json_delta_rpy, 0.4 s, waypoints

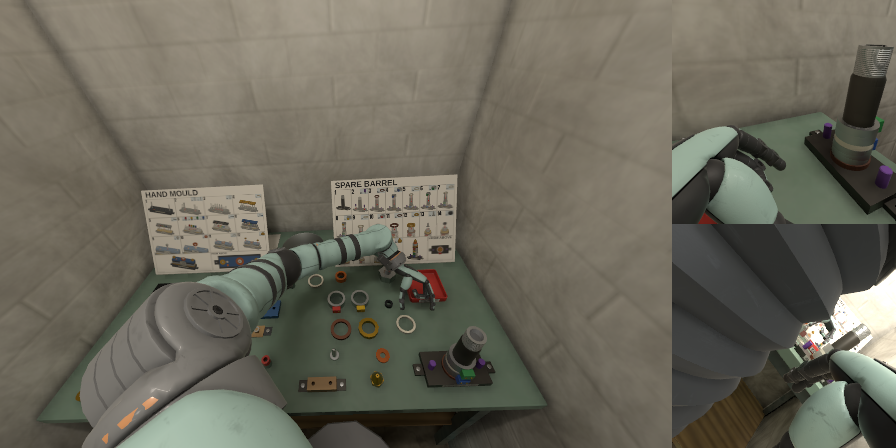R 155 -175 13, 24 27 -93, 51 78 36, 81, tips 13 -10 103, 18 89 104, 3 90 105. L 466 169 69, -53 -48 -70, -67 74 0, 44, tips 13 -1 105, 13 -77 106, 5 -37 62. Base. Head 45 36. Camera 91 63 637, 53 57 -63, 70 -71 -5

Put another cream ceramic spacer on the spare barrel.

{"right": {"position": {"x": 0.1, "y": -0.1, "z": 0.0}, "rotation": {"roll": 0.1, "pitch": 0.0, "yaw": 0.0}, "thumb": {"thumb_x": -0.1, "thumb_y": 0.1, "thumb_z": 0.0}}, "left": {"position": {"x": -3.1, "y": 31.2, "z": -27.5}, "rotation": {"roll": 0.3, "pitch": -0.1, "yaw": 3.1}, "thumb": {"thumb_x": 0.0, "thumb_y": -0.7, "thumb_z": 0.0}, "index": {"index_x": 0.1, "index_y": 0.4, "index_z": 0.0}, "middle": {"middle_x": 0.0, "middle_y": 0.1, "middle_z": -0.1}}, "head": {"pan": -0.1, "tilt": 0.0}}
